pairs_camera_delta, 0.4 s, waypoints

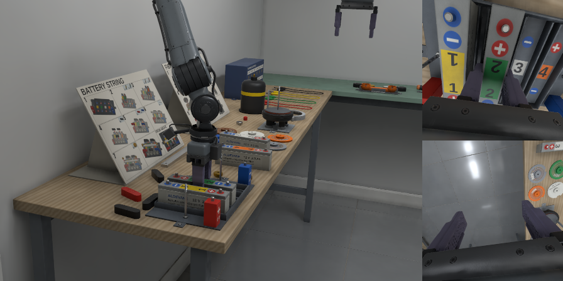R 453 -341 1525, -3 96 29, -94 -13 32, 94. L -25 115 1238, -4 96 28, 34 -25 90, 34. Base. Camera 516, 3 -96 -29

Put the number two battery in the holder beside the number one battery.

R: position x=+0 y=+0 z=+0 | L: position x=+0 y=+0 z=+0 rotation rx=-0.2 ry=+0.1 rz=-0.2 grip=+10 | base forward=+0 left=+0 turn_left=+0.0
